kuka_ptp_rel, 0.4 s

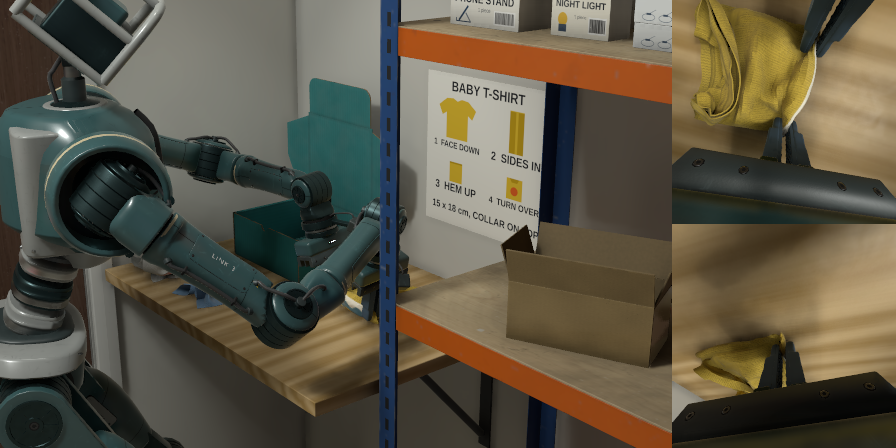R joints 48 16 -44 80 -123 95 -67, 515 -60 20, -1 30 -95, -94 -33 -10, 7. L joints 66 27 -80 95 64 -77 -2, 486 44 19, 17 -18 -97, -92 -37 -9, 7. Torso joints 360. Base. Camera -91 -1658 754, 30 90 -31, 95 -32 -1

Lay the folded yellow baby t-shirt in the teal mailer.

R: PTP_REL {A1 -0.26, A2 0.10, A3 -0.10, A4 0.05, A5 -0.12, A6 -0.31, A7 -0.09}
R: GRIP(4.9)
L: PTP_REL {A1 -0.31, A2 -0.08, A3 -0.10, A4 -0.03, A5 -0.39, A6 0.22, A7 0.10}
L: GRIP(4.6)
SET_torso({t1 12.2})
